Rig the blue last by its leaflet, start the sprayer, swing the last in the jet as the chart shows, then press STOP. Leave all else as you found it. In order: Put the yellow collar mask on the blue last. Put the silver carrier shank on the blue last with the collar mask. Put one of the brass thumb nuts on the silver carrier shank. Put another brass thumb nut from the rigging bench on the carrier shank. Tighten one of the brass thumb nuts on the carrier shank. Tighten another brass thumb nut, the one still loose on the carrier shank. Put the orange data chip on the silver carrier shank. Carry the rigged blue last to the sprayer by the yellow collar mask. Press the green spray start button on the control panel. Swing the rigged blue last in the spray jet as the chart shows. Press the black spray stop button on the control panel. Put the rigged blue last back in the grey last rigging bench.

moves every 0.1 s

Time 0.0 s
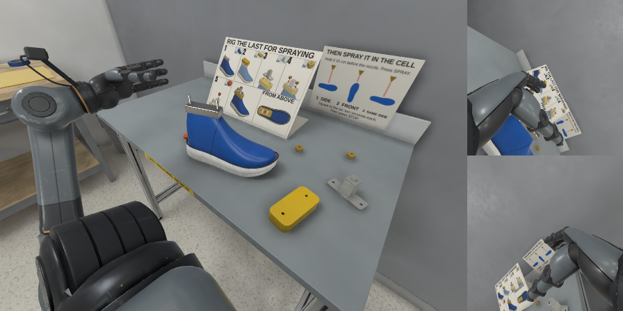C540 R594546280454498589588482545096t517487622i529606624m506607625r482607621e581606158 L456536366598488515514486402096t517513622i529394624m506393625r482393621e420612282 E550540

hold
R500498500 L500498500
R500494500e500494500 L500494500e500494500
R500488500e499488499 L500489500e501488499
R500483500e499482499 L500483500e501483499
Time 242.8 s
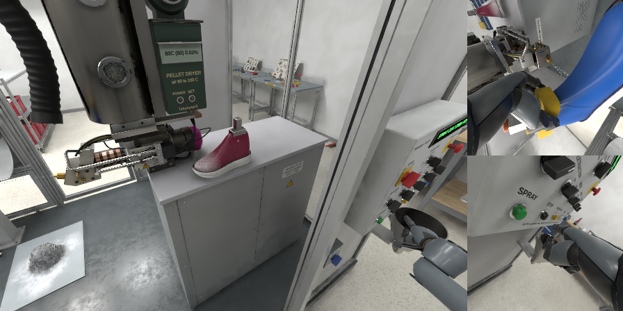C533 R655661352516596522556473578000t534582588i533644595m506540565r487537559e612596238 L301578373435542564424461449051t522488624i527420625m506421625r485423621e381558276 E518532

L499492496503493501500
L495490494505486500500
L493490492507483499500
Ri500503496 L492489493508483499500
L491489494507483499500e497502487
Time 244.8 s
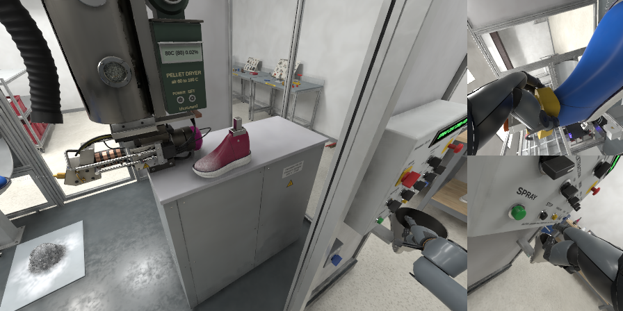C533 R656660352516596522556473578000t534582588i533643596m506540565r487537559e612596239 L279567361411540479526508404051t521489624i527420625m506421625r485423621e383565280 E518532

L497491490507483500500
L498491490507485500500
L501492493504490500500
R503501498 L503493496
hold
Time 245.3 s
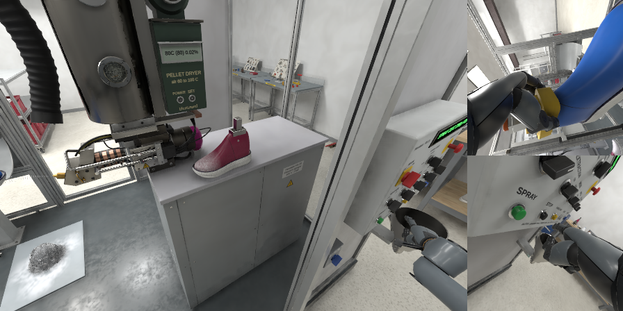C533 R656661352516596522556473578000t534582588i533643596m506540565r487537559e612596239 L276566357418544464547516413051t521489624i527421625m506421625r485423621e389562290 E518532

hold
hold
hold
hold
hold
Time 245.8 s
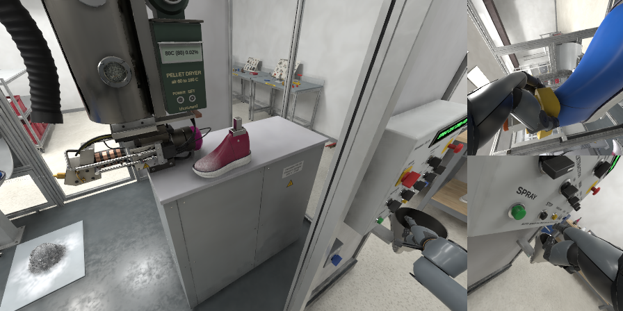C533 R656661352516596522556473578000t534582588i533643596m506540565r487537559e612596239 L276566357418544464546515413051t521489624i527421625m506421625r485423621e389563290 E518532

hold
hold
hold
R503501499 L505495499
L505495500
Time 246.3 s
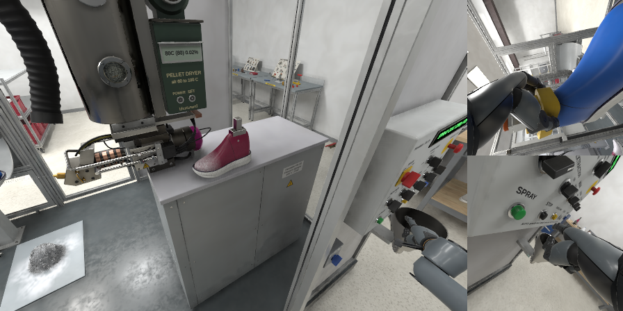C533 R656661352516596522556473578000t534582588i533643596m506540565r487537559e612596239 L276566357418544464546515413051t521489624i527421625m506421625r485423621e389563290 E518532

hold
hold
hold
L504493497501500500500
hold
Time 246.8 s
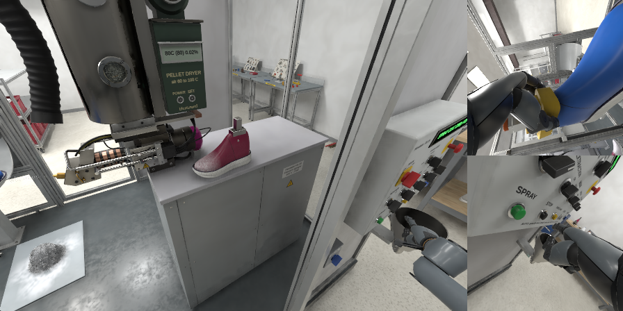C533 R656661352516596522556473578000t534582588i533643596m506540565r487537559e612596239 L277567357418544464546515413051t521489624i527421625m506421625r485423621e389563290 E518532

R502501498
hold
L504494499
hold
hold
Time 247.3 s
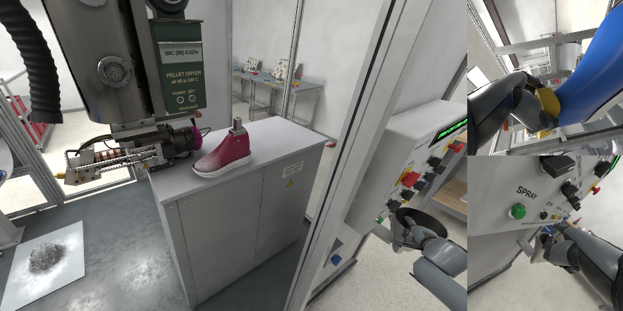C533 R656661352516596522556473578000t534582588i533643596m506540565r487537559e612596239 L277566358418544464546516413051t521489624i527421625m506421625r485423621e389562291 E518532

hold
hold
hold
hold
hold
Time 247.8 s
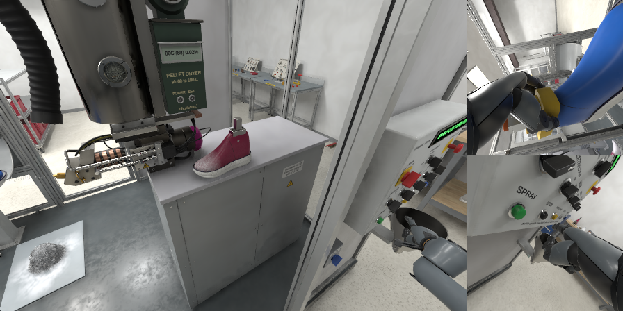C533 R656661352516596522556473578000t534582588i533643596m506540565r487537559e612596239 L277566358418544464546516413051t521489624i527421625m506421625r485423621e389562291 E518532

hold
L504494499500501501500
L506495501497507501500
L509496504495514502500
L510495504494517502500
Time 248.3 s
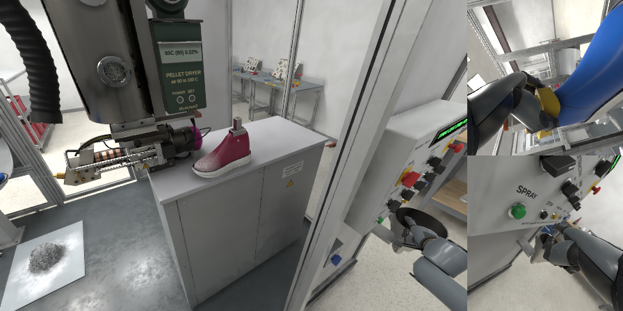C533 R656661352516596522556473578000t534582588i533643596m506540565r487537559e612596239 L278567359414542471537512408051t521489624i527421625m506421625r485423621e385565284 E518532

L510494504494518502500
L511494504494518502500
L512496505494517502500
L513498505493517502500
L514499505493517502500
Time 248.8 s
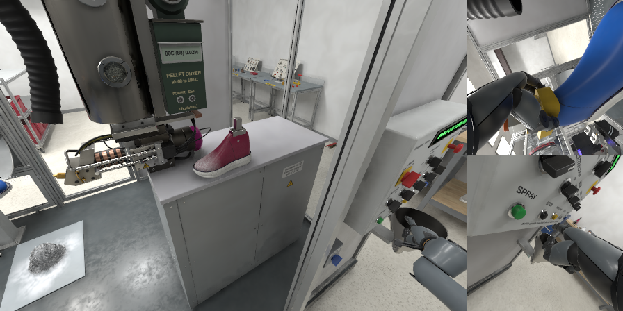C533 R656661352516596522556473578000t534582588i533643596m506540565r487537559e612596239 L281568363407537495505500400051t521489624i527420625m506421625r485423621e380566273 E518532

L514499504494517502500
L515499503494517502500
L515499503493517502500t500459488m500513496
L515499503493517502500
L515499502493518502500
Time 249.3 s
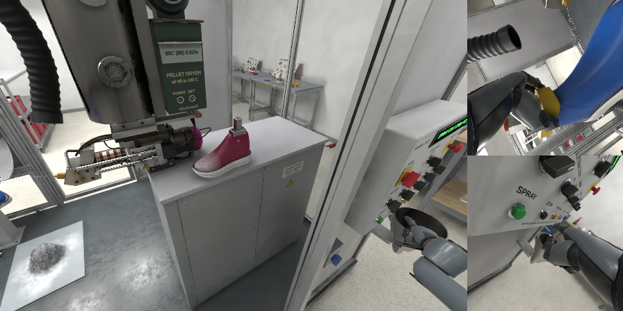C533 R656661352516596522556473578000t534582588i533643596m506540565r487537559e612596239 L288571367409535520474487404051t521489624i527420625m506421625r485423621e378563265 E518532

L515500502493517502500
L515500502493517503500
L515500502493517503500
L515501501493517502500
L515500502493517502500
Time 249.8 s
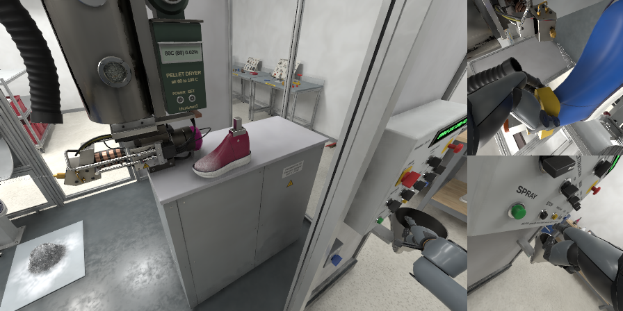C533 R656661352516596522556473578000t534582588i533643596m506540565r487537559e612596239 L294575370418536544446473420051t522488624i527420625m506421625r485424621e377562264 E518532

L514500502493518502500
L514500503493518502500
L515501503493517503500
L514500502493516503500
L509497500495510502500
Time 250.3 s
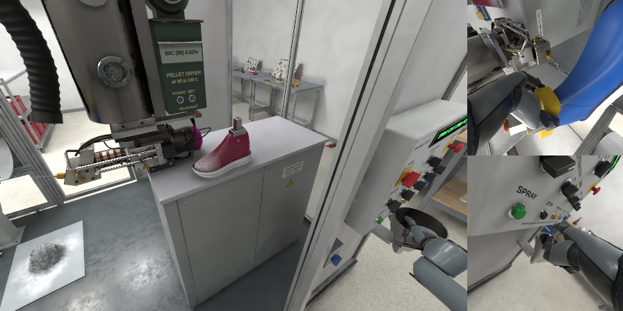C533 R656661352516596522556473578000t534582588i533643596m506540565r487537559e612596239 L301579373433540563425462445051t523488624i527420625m506421625r485423621e380559273 E518532

L505494498t497459489
hold
hold
hold
hold
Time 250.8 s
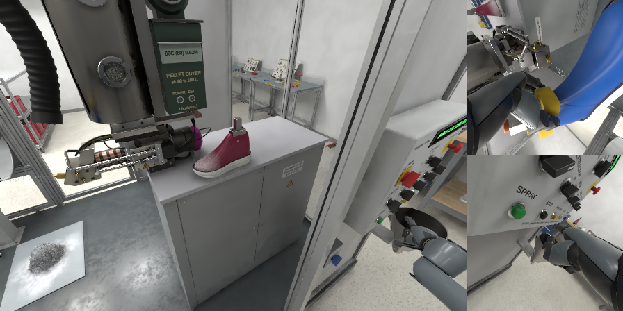C533 R656661352516596522556473578000t534582588i533643596m506540565r487537559e612596239 L301579373435541564424461448051t523488624i527420625m506421625r485423621e381558275 E518532

hold
hold
hold
hold
hold
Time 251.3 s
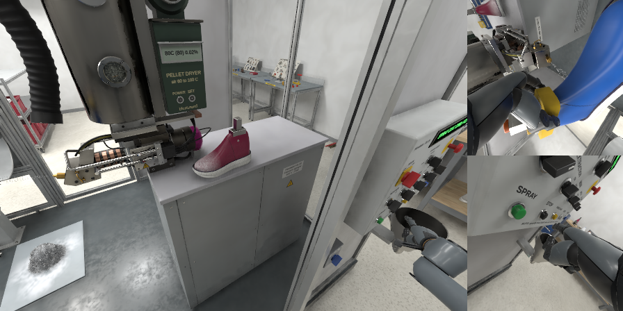C533 R656661352516596522556473578000t534582588i533643596m506540565r487537559e612596239 L301579373435541564424461448051t523488624i527420625m506421625r485423621e381558275 E518532

hold
hold
hold
Lt496459488
hold
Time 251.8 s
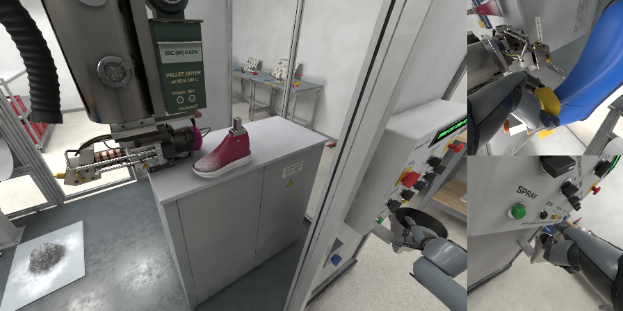C533 R656661352516596522556473578000t534582588i533643596m506540565r487537559e612596239 L301579373435541564424461448051t522488624i527420625m506421625r485423621e381558275 E518532

hold
hold
R496500506
R491499514
R490499516
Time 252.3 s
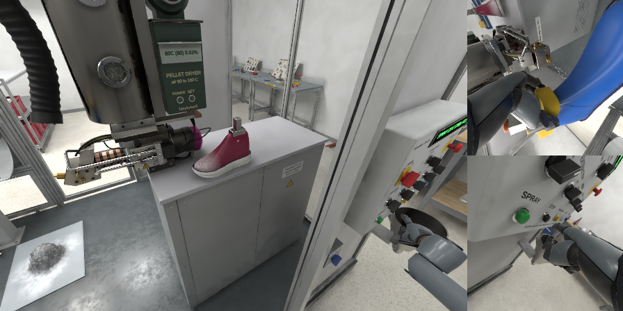C533 R653661356516596522556473578000t534582588i533643596m506540565r487537559e610597242 L301579373435541564424461448051t522488624i527420625m506421625r485423621e381558275 E518532

R494500512
R496500508
R497500505
R498500505
R497500506
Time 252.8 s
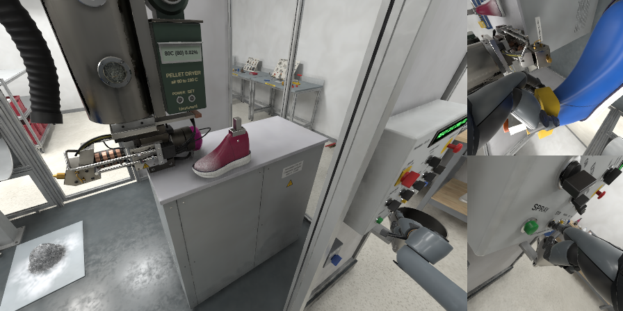C533 R651661361516596522557473578000t534582588i533642597m506540565r487537559e607597247 L301578373435541564424461448051t522488624i527420625m506421625r485423621e381558276 E518532

hold
R497501503500498500500i500502498 L502496499
R502501496i500503497 L501496499
R507501487i500504495 L501495498
R513500478
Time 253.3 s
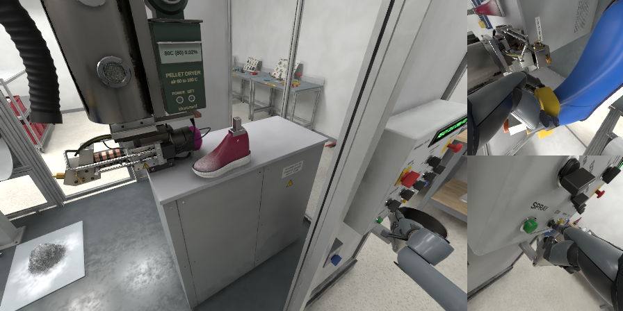C533 R651661359516596523557472578000t534582588i533644595m506540565r487537559e608598245 L301579373435541564424461448051t522488624i527420625m506421625r485423621e381557275 E518532

R517499473i501504494 L503493497
R514499480i500503496 L505493497
R508501490i500502497 L506493499
Ri500499500
hold
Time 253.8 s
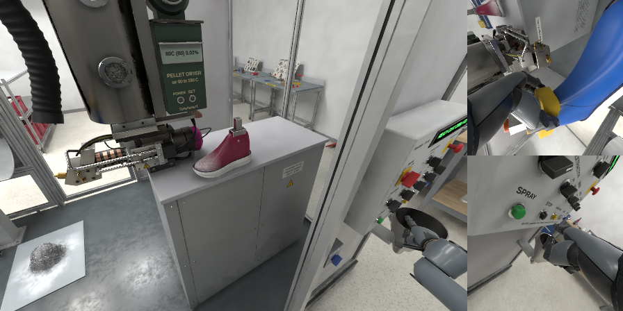C533 R655661352516596523556472578000t534582588i534644595m506540565r487537559e611597238 L301578374435541564424461448051t522488624i527420625m506421625r485423621e381558276 E518532

R502500499i500501498
hold
hold
R502500499 L503493495
hold
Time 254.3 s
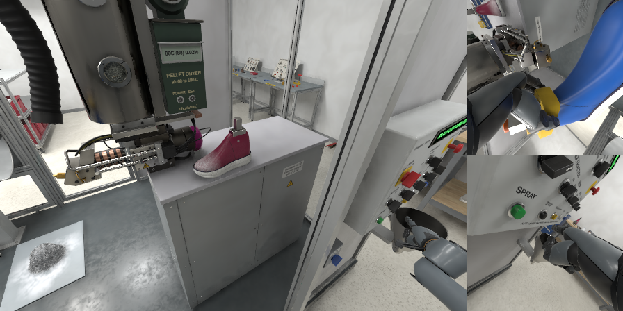C533 R656660352516596522556472578000t534582588i533643597m506540565r487537559e612597238 L301579373435541564424461448051t522488624i527420625m506421625r485423621e381558275 E518532

R501501499
hold
hold
hold
hold
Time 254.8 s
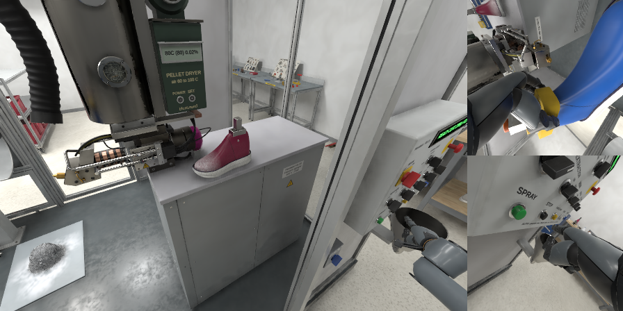C533 R655661352516596522556472578000t534582588i533643597m506540565r487537559e612597238 L301579373435541564424461448051t522488624i527420625m506421625r485423621e381558275 E518532

R495500490 L505495494501496500500
R488499481501499500500e508500475 L507497490502492499500
R484497476502499499500e509500471 L507497485502490499500e491516467
R481496473502499499500 L507494482503489499500e494517468
R476497467502498500500 L508496480504486499500e494513464
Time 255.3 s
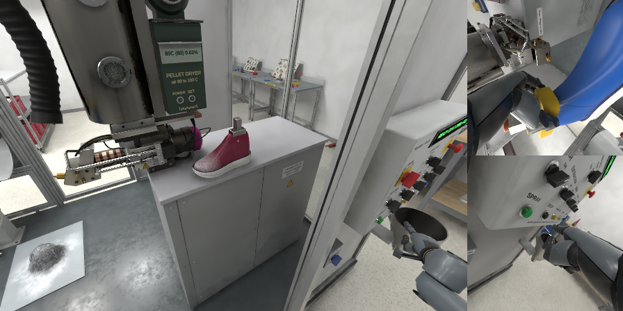C533 R648660343517595524554470578000t534582588i533643597m506540565r487537559e615597226 L303580369428541555431465436051t521488624i527420625m506421625r485423621e377564262 E518532

R472497464502498500500 L510498479504483499500e496512462
R470497462502498499500 L511498479505482498500e498512467
R470497461503498499500 L511497479505482498500
R470497461503498499500 L510498479505482498500
R470497461502497499500 L510498479505482498500
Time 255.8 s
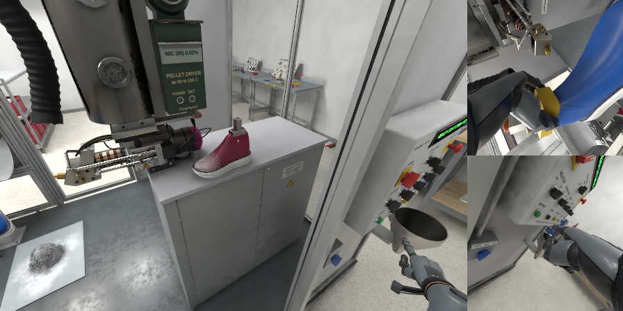C533 R631657324518594529551465579000t534582588i533643597m506540565r487537559e615597204 L306582357415542533454474415051t521488624i527420625m506421625r485423621e376571246 E518532

R470497462502498499500 L510498479504482498500
R470497462502498499500e495494466 L510498479504482499500
R470498462502498499500e494492467 L509498480504482499500
R470498462502498500500e492492467 L509499480504482498500
R470497462502498500500e490492468 L510499479504482498500
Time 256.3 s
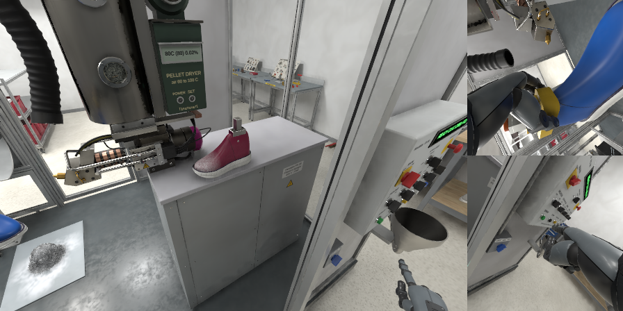C533 R613655305520592534547461579000t534582588i533643597m506540565r487537559e612594185 L309584346411544507484483403051t521488624i527420625m506421625r485423621e378580241 E518532

R469497461502498499500e489491468 L512501478504482498500
R470497461502498499500e487490469 L514501477504482498500
R476498468502498499500e488492474 L517503476504482498500
R489500483e494496488 L520505475504482498500
L523508475504482498500
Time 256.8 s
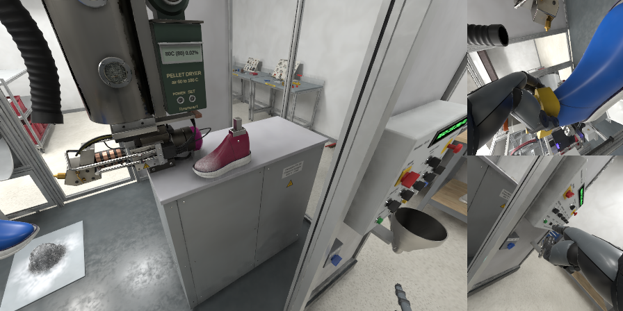C533 R599653289521590537543457579000t534582588i533643597m506540565r487537559e606590172 L316588334415550482516492402051t521488624i527420625m506421625r485423621e382588238 E518532

L526509475503482498500
L528511473503481497500
L530513471503481497500
L532515469503482497500
L534516468504482498500
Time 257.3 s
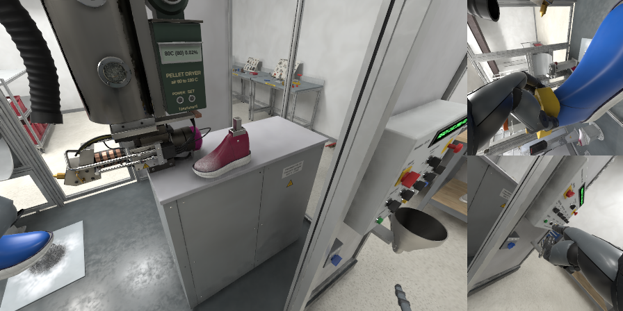C533 R599653289520591537543458580000t534582588i533643597m506540565r487537559e606589172 L329597318428556460547498412051t520488624i527420625m506421625r485423621e387597234 E518532

R502500499 L536518467504481498500
L538519468503481497500
L538519468503482497500
L537518468503482497500e517515491
L537519467503481496500e517514491
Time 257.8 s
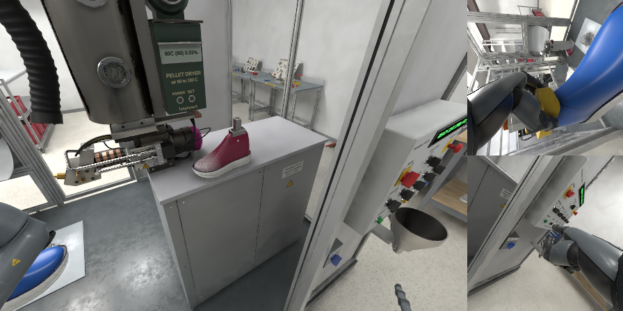C533 R599653289520591537543458580000t534582588i533643597m506540565r487537559e606590172 L348609301447564444574502432051t520488624i527420625m506421625r485422621e396607228 E518532

L537519467503481496500
L536519468503482497500e535529496
L535519469503482497500t500459489i498525495m500514497r500506499e557543506
L531516474502485496500e557538510
L520507487500492497500e531519507
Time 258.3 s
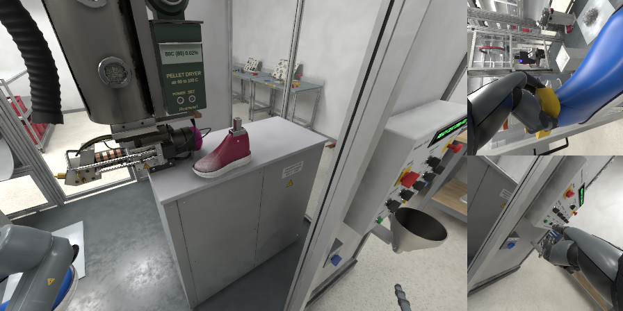C533 R599653289520591537543458580000t534582588i533643596m506540565r487537559e606590172 L365620284470571436591502459051t519489624i526421625m506421625r485422621e418622226 E518532

L508499497499497499500
hold
Lt501458488i498524494
L502497500
hold
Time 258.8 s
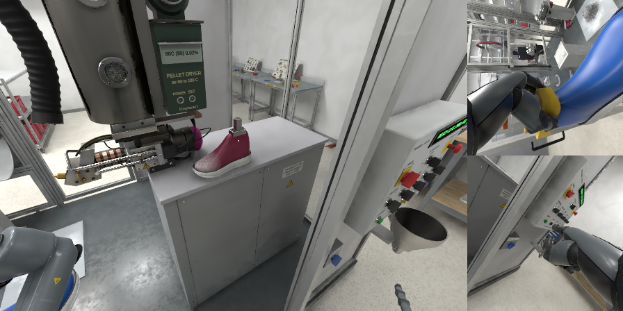C533 R599653289520591537543458580000t534582588i533643596m506540565r487537559e606590172 L367621283473570435592500462051t520489624i526421625m506421625r485422621e421624227 E518532

R502501500
hold
hold
Lt502458488r500505500
hold
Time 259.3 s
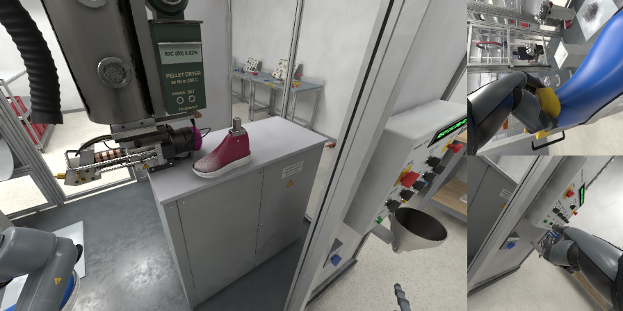C533 R599653289520591537543458580000t534582588i533643596m506540565r487537559e606590172 L367621283473570434592500462051t520489624i526421625m506421625r485422621e421624227 E518532

hold
hold
hold
hold
hold
B500500499
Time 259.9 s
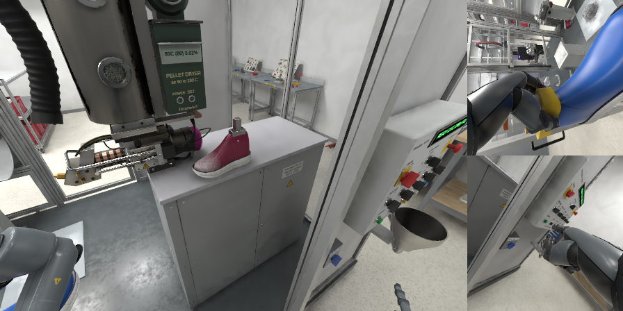C533 R599653289520591537543458580000t534582588i533643596m506540565r487537559e606590172 L367621283473570434592500462051t521489624i526421625m506422625r485423621e420624227 E518532

B500500495
B500500488
B500500480
B500500472
B500500466
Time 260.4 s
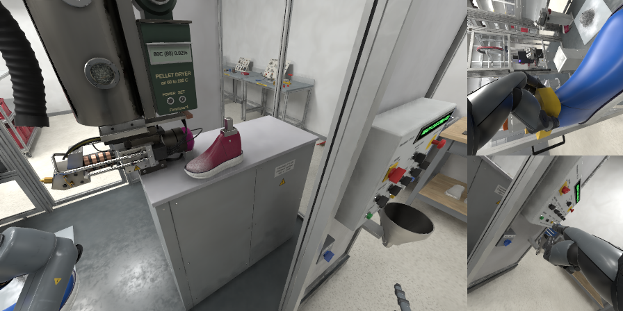C533 R599653289520591537543458580000t534582588i533643596m506540565r487537559e606590172 L367621283473570434592500462051t521489624i526421625m506422625r485423621e421624227 E518532

L503496501 B500500459
R502500498 B500500453
B500500447
B500500442
L502496501501501500500 B500500437
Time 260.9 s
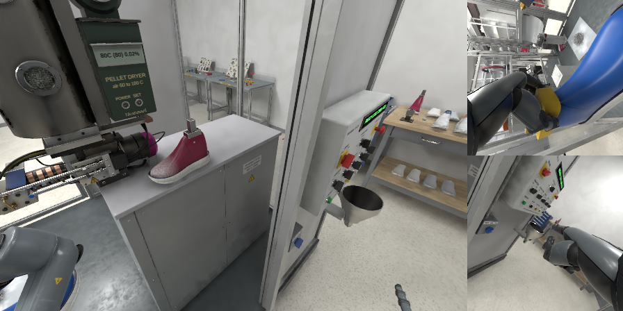C533 R599653289520591537543458580000t534582588i533643596m506540565r487537559e606589172 L367621283473570434592500462051t521489624i526421625m506422625r485423621e421624227 E518532

R502501499 B500500432
B500500427
B500500423
Lt502458488r500505499 B500500420
B500500418
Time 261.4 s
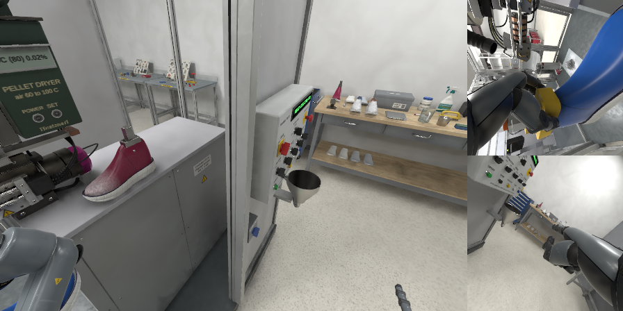C533 R599653289520591537543458580000t534582588i533644596m506540565r487537559e606589172 L367621283472571435592500461051t521489624i526421625m506422625r485423621e421624227 E518532

B500500416
B500500415
B500500414
B500500414
B500500415
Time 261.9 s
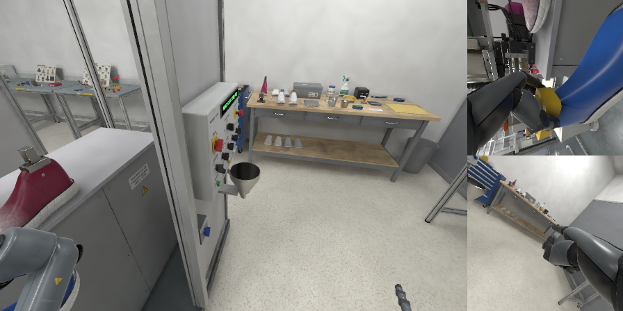C533 R599653289520591537543458580000t534582588i533644596m506540565r487537559e606589172 L367621283472571435592500461051t522489624i527421625m506422625r485424621e421624227 E518532

B500500417
L502495500 B500500419
B500500421
B500500425
B500500429
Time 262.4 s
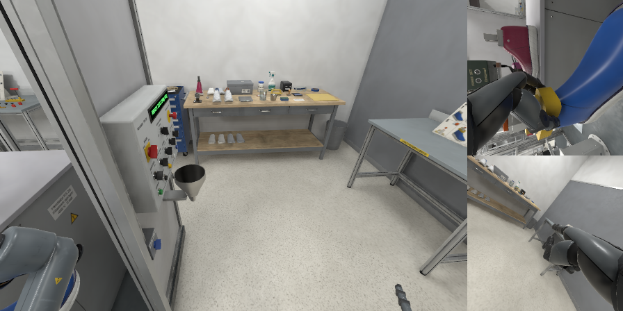C533 R599653289520591537543458580000t534582588i533644596m506540565r487537559e606589172 L367621283472571435592500461051t522489624i527421625m506422625r485424621e420624227 E518532

B500500433
B500500438
L502496499t499458488i498525494 B500500444
B500500451
B500500457
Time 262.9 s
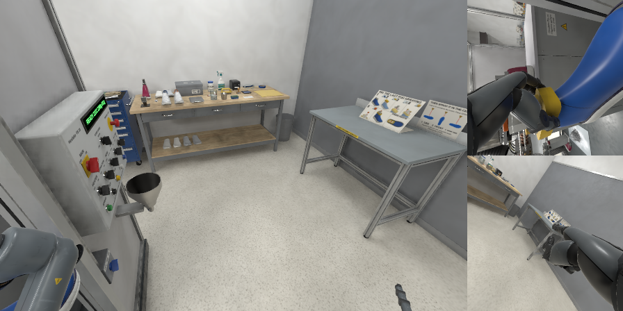C533 R599654289520591537543458580000t534582588i533644595m506540565r487537559e606589172 L367621283472571435592500461051t522489624i526421625m506422625r485424621e421624227 E518532

R501500500i500501498 L501496499 B500500463
B500500469
B500500476
R501500499 B500500484
R500500500i500503496 L501496499500499500500 B500500492
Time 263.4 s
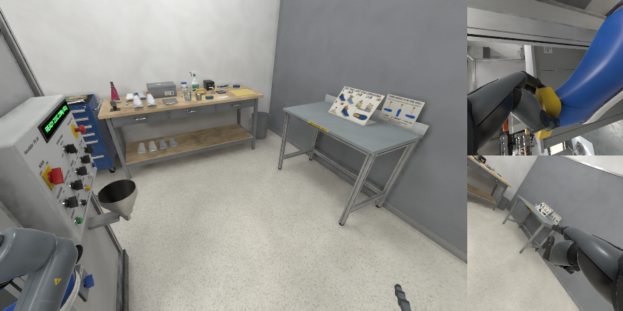C533 R599653289520591537543458580000t534582588i533643597m506540565r487537559e606590172 L367621283472571435592500461051t522489624i526421625m506422625r485424621e421624227 E518532

hold
hold
hold
hold
Ri500501498
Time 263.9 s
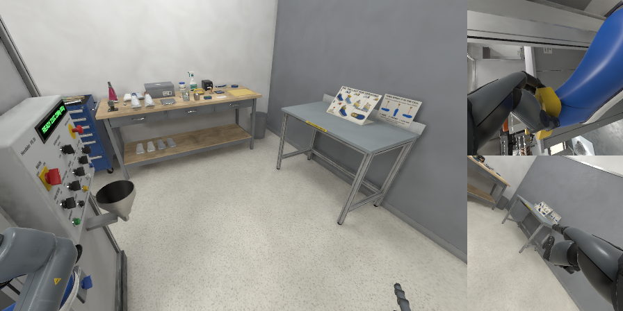C533 R598653289520591537543458580000t534582588i533644595m506540565r487537559e606590172 L367621283473570434592500462051t522489624i526421625m506422625r485424621e421624227 E518532

hold
hold
Ri500503497
B501500500
Ri500502497 B505500500
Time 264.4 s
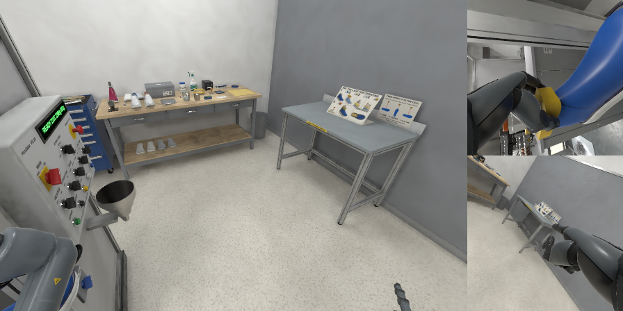C533 R598653289520591537543458580000t534582588i534645594m506540565r487537559e606590172 L367621283473570434592500462051t522489624i526421625m506422625r485424621e421624227 E518532

Ri500498502 B511500499
Lt498458488r500504500 B517500499
B523500499
B529500499
B534500499
